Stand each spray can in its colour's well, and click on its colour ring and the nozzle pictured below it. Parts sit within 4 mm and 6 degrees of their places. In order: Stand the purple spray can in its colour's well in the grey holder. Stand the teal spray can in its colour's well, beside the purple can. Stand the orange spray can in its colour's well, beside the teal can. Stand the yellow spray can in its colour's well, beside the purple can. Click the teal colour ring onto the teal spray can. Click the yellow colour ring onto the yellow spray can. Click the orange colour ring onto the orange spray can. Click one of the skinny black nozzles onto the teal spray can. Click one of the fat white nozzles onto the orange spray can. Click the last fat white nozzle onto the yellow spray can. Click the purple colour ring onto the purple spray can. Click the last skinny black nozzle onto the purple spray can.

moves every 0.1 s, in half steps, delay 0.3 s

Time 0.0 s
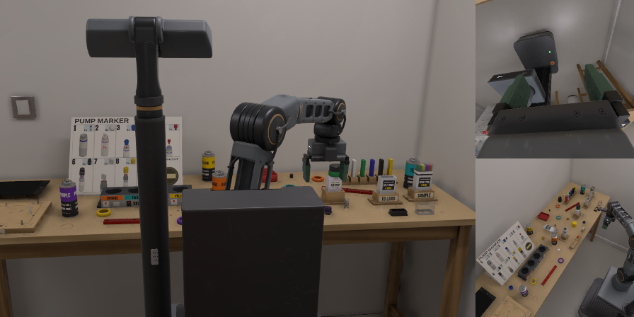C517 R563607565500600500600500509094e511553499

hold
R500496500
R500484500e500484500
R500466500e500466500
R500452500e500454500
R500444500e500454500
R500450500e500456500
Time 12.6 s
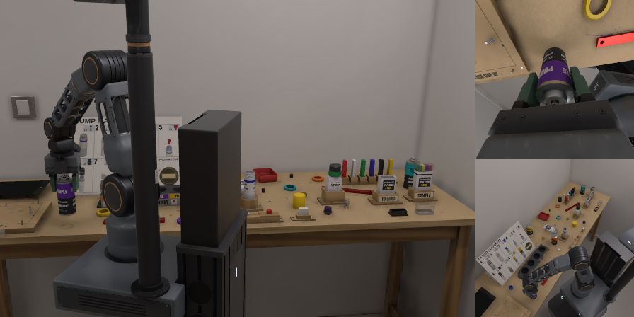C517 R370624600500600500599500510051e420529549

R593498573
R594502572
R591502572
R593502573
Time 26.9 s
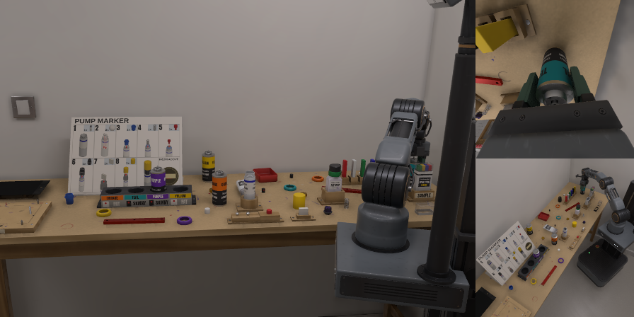C517 R673639688500600500599500511051e634570615

R460416496
R432430492
R409452487
R397472485
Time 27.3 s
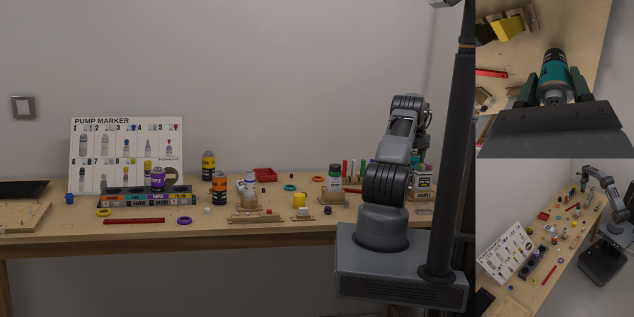C517 R671629688500600500599500511051e632565613

R392482486
R393488487
R393490487
R392488486
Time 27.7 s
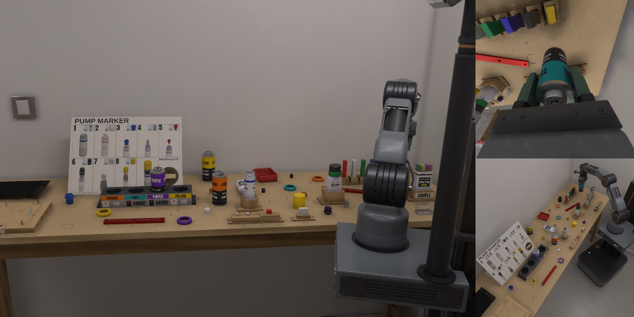C517 R654618686501600501599499511051e623553608

R392488486
R392488486
R393488487
R400488488
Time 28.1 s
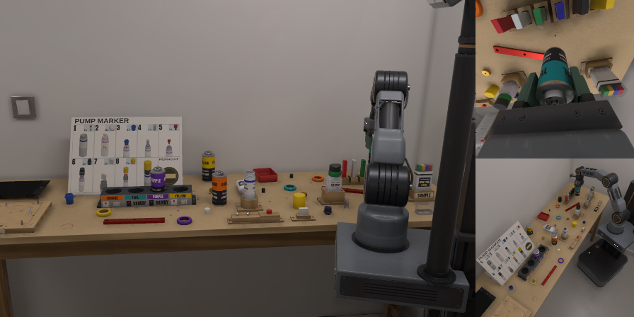C517 R631616683501600501599499511051e612545602

R412490489499500502500
R429492490
R447494493
R472494496
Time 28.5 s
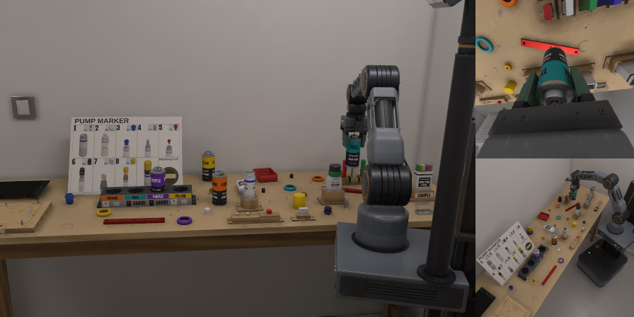C517 R609613680501600501599499511051e604541598

R491496498
hold
hold
hold
